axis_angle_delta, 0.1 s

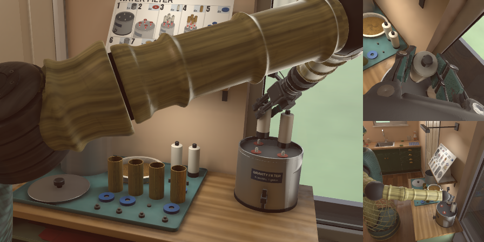R 945 -425 303, 51 54 -67, 72 -70 -1, 42. Base. Camera -293 -593 631, 89 33 -30, 36 -93 3

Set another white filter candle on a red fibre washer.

position: 1.1 1.0 -1.2; rotation: 0.42 -0.58 -0.70 0.3; gripper: 3.0
base: 0.0 0.0 0.0
